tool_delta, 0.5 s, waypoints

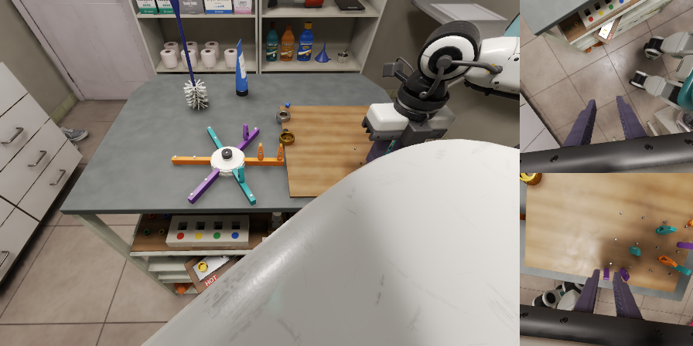R 256 394 328, 0 100 0, 100 0 5, 27. L -328 276 16, 0 100 0, 95 0 -33, 40. Base. Head -42 50. Camera 454, 0 77 64, 100 0 0

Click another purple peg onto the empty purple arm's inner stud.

R500499512500500500473 L500500500500500500500 B500500500 E501500
